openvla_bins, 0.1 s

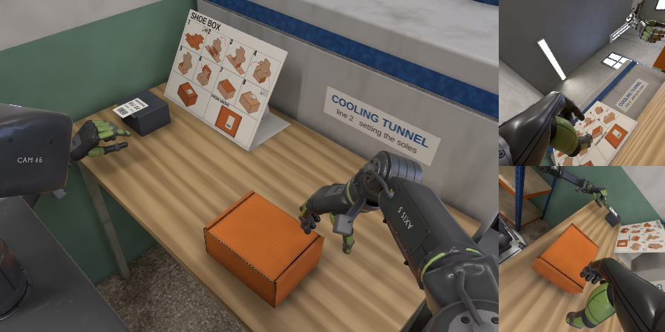R 148 135 770, 13 76 64, -73 -36 58, 69, tips 15 5 125, 21 89 125, 4 89 126, -12 90 121, -28 91 108. L -330 -70 1072, 83 -12 55, -39 59 71, 16, tips 15 -25 124, 15 -68 125, 6 -43 74, -10 -40 66, -21 -39 59. Base. Camera 770, 0 -74 -67

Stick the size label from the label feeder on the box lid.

128 128 128 128 128 128 184 128 128 128 128 128 128 128 128 128 128 128 128 128 128 128 119 121 139 121 122 116 44 128 128 128 128 128 128 128 128 128 128 128 128 128 128 128 128 128 128
